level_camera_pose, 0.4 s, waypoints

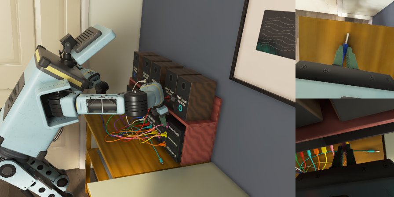R 148 614 1367, 34 93 15, 40 0 -92, 10. L -282 762 1849, -10 93 36, 96 0 27, 11. Base. Camera 1537, 3 33 94, 100 -9 0
R537653592534593515540500408010 L430691712490593536596500527011 B500500500

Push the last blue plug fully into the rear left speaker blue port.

R539653592536592516540500408000 L430688712490593536596500527000 B500500501
